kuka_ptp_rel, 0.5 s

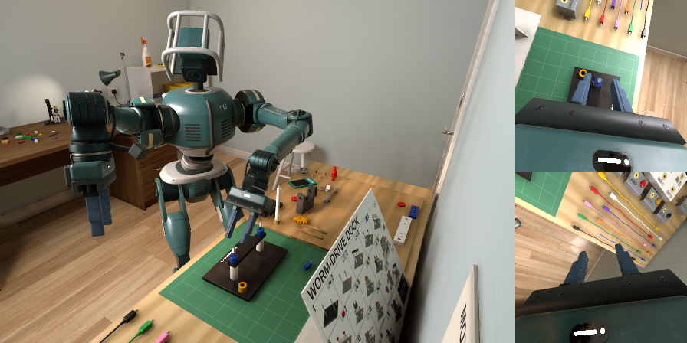R joints 118 33 -118 39 -71 87 -73, 638 -406 294, 26 -7 -96, 93 -25 27, 50. L joints 95 7 -99 65 -81 45 -1, 601 -111 141, 32 -54 -78, -86 -52 1, 36. Torso joints 333. Base. Camera 1201 -393 637, -79 45 -42, 48 88 3

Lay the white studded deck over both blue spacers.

R: PTP_REL {A1 0.02, A2 0.03, A3 0.00, A4 0.06, A5 -0.01, A6 -0.01, A7 0.02}
L: PTP_REL {A1 0.94, A2 -0.08, A3 0.63, A4 -0.10, A5 0.53, A6 1.07, A7 0.02}
SET_base({forward -0.2, left 0.2, turn_left -0.05})
